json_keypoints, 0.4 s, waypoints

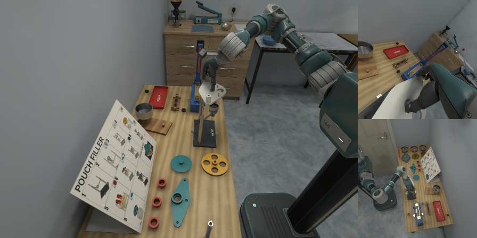R 480 -312 293, 4 -1 -100, 25 -97 2, 89, tips 15 -4 125, 21 91 128, 4 107 125, -13 96 121, -28 95 107. Base. Camera 639 461 734, -3 -76 -65, -100 3 0
{"arm": {"points": [475.5, -311.5, 413.2, 466.2, -259.9, 292.4, 493.4, -365.0, 294.2], "thumb": [14.9, -4.3, 124.9], "index": [20.9, 91.2, 127.7], "middle": [3.8, 107.3, 124.8], "ring": [-12.5, 95.9, 121.2], "little": [-27.5, 94.8, 107.1]}, "base": [0.0, 0.0, 0.000]}

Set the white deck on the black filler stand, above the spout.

{"arm": {"points": [480.3, -309.5, 412.9, 477.1, -265.2, 292.0, 499.8, -356.0, 294.4], "thumb": [14.2, 8.2, 126.8], "index": [21.0, 91.5, 127.7], "middle": [3.7, 90.7, 126.4], "ring": [-11.9, 96.3, 121.2], "little": [-28.0, 96.3, 105.9]}}
